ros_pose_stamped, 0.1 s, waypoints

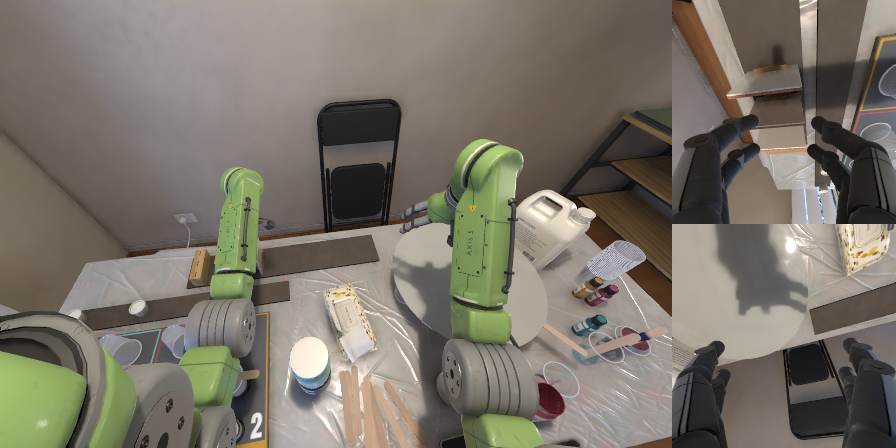R 553 -170 303, 34 2 -94, 0 100 2, 126, tips 18 -74 147, 18 74 147, -18 74 147, -18 -74 147. L 532 370 157, -1 31 -95, -99 -13 -3, 58, tips 18 37 147, 18 -36 147, -18 -36 147, -18 36 147. Base. Camera 111 12 785, 65 9 -75, 14 -99 0
right_pose: {position: {x: 0.5535, y: -0.1701, z: 0.3034}, orientation: {x: 0.000, y: 0.985, z: 0.008, w: 0.173}}
right_gripper: {position: 0.1261}
right_thumb: {thumb_x: 0.0184, thumb_y: -0.0738, thumb_z: 0.1467}
right_index: {index_x: 0.0184, index_y: 0.0737, index_z: 0.1467}
right_middle: {middle_x: -0.0184, middle_y: 0.0737, middle_z: 0.1467}
right_ring: {ring_x: -0.0184, ring_y: -0.0737, ring_z: 0.1467}
left_pose: {position: {x: 0.5318, y: 0.3695, z: 0.1567}, orientation: {x: -0.743, y: 0.650, z: 0.108, w: 0.117}}
left_gripper: {position: 0.0577}
left_thumb: {thumb_x: 0.0185, thumb_y: 0.0375, thumb_z: 0.1468}
left_index: {index_x: 0.0184, index_y: -0.0362, index_z: 0.1470}
left_middle: {middle_x: -0.0184, middle_y: -0.0361, middle_z: 0.1466}
left_ring: {ring_x: -0.0184, ring_y: 0.0364, ring_z: 0.1472}
base: {forward: 0.0000, left: 0.0000, turn_left: 0.000}

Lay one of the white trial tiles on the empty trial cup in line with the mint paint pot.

right_pose: {position: {x: 0.5535, y: -0.1699, z: 0.3034}, orientation: {x: 0.000, y: 0.985, z: 0.009, w: 0.173}}
right_index: {index_x: 0.0184, index_y: 0.0736, index_z: 0.1467}
right_middle: {middle_x: -0.0184, middle_y: 0.0736, middle_z: 0.1467}
left_pose: {position: {x: 0.5522, y: 0.3440, z: 0.1546}, orientation: {x: -0.749, y: 0.619, z: 0.179, w: 0.154}}
left_gripper: {position: 0.0896}
left_thumb: {thumb_x: 0.0185, thumb_y: 0.0545, thumb_z: 0.1468}
left_index: {index_x: 0.0184, index_y: -0.0542, index_z: 0.1470}
left_middle: {middle_x: -0.0184, middle_y: -0.0542, middle_z: 0.1465}
left_ring: {ring_x: -0.0184, ring_y: 0.0544, ring_z: 0.1472}
base: {forward: -0.0007, left: 0.0001, turn_left: 0.000}
